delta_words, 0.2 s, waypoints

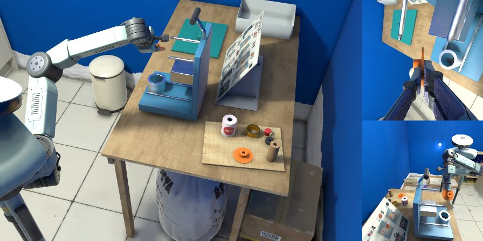R -90 883 1245, 17 73 67, 4 67 -74, 3. Base. Camera 1196, 2 72 69, 100 -2 0

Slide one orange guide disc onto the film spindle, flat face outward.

R right 3 down 1 away 22 tipaway 3 cw 19 tipleft 18 close 3 B500500500
